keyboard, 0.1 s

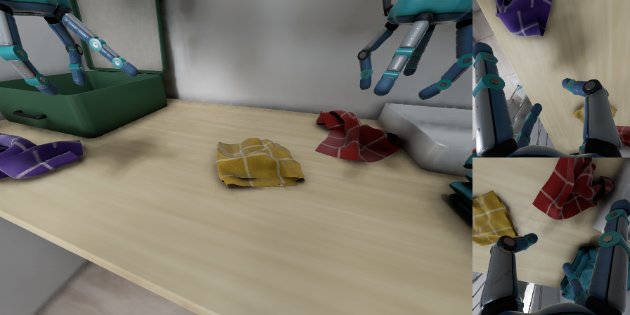R 244 54 277, 0 100 1, 68 1 -74, 60, tips 0 -36 123, 96 0 108, 0 37 123, -93 0 111. L -249 45 266, 0 100 0, -15 0 99, 49, tips 0 31 123, 96 0 109, 0 -31 123, -95 0 109. Base. Head 2 34. Camera 1015, 0 56 83, 100 0 0

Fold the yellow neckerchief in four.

R> d1 r1 L> d4 w1 x1 thumb 0 -2 -1 middle 0 2 -1
